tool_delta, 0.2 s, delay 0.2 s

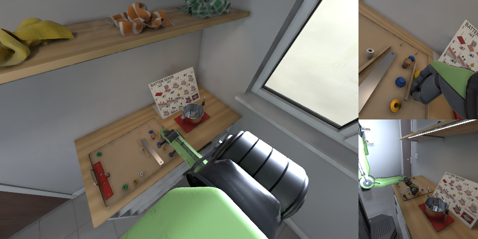R -101 766 401, 0 100 0, -48 0 88, 11, tips 15 32 124, 24 58 126, 7 58 125, -10 41 59. Base. Head -41 53. Camera 800, 0 80 61, 100 0 0

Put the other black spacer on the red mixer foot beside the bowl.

R484512436498500509489t502516495i498492497m499493497r500501498 E500500
